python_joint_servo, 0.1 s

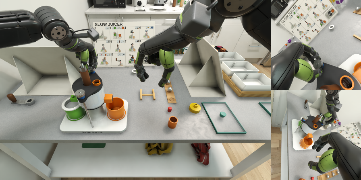R joints 100 36 -60 113 96 -86 27, 386 -44 1129, 0 -1 -100, 57 82 -1, 35, tips 15 22 125, 24 72 126, 7 72 125, -10 40 66, -22 39 60. L joints 124 40 -118 92 90 -56 44, 581 186 1040, 0 0 -100, -99 16 0, 18, tips 16 -30 123, 25 -65 125, 4 -61 124, -10 -43 56, -22 -42 51. Torso joints 360. Base. Head 0 41. Camera 107 2 1337, 75 0 -66, 0 -100 0
right.servo_j([1.754, 0.620, -1.043, 1.975, 1.682, -1.509, 0.467])
right.gripper.move(0.035)
right.move_thumb(0.015, 0.022, 0.125)
right.move_index(0.024, 0.072, 0.126)
right.move_middle(0.007, 0.072, 0.125)
right.move_ring(-0.010, 0.040, 0.066)
right.move_little(-0.022, 0.039, 0.060)
left.servo_j([2.160, 0.697, -2.051, 1.605, 1.575, -0.983, 0.764])
left.gripper.move(0.018)
left.move_thumb(0.016, -0.030, 0.123)
left.move_index(0.025, -0.065, 0.125)
left.move_middle(0.004, -0.061, 0.124)
left.move_ring(-0.010, -0.043, 0.056)
left.move_little(-0.022, -0.042, 0.051)
torso.move(0.360)
base.move(0.000, 0.000, 0.000)
head.move(0.000, 0.722)

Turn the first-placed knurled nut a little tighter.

right.servo_j([1.753, 0.621, -1.043, 1.975, 1.682, -1.509, 0.467])
right.move_middle(0.007, 0.071, 0.125)
right.move_ring(-0.010, 0.041, 0.066)
right.move_little(-0.021, 0.040, 0.059)
left.servo_j([2.134, 0.716, -2.017, 1.585, 1.627, -0.962, 0.617])
left.gripper.move(0.003)
left.move_thumb(0.012, -0.064, 0.108)
left.move_index(0.021, -0.043, 0.116)
left.move_middle(0.005, -0.047, 0.117)
left.move_ring(-0.011, -0.043, 0.056)
left.move_little(-0.021, -0.041, 0.051)
head.move(-0.002, 0.723)
